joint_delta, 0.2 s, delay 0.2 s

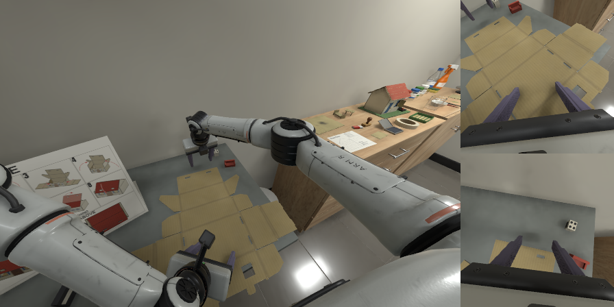R joints 83 6 -96 41 -101 63 34, 698 -94 52, 34 2 -94, 8 -100 1, 80. L joints 93 2 -127 129 -151 70 114, 320 -47 19, 47 -33 -82, -58 -82 0, 96. Torso joints 361. Base. Camera 148 -30 541, 72 -28 -64, -36 -93 0

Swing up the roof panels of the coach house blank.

R496488502475501493488500 L495499495490502490497500 T499 B500500500
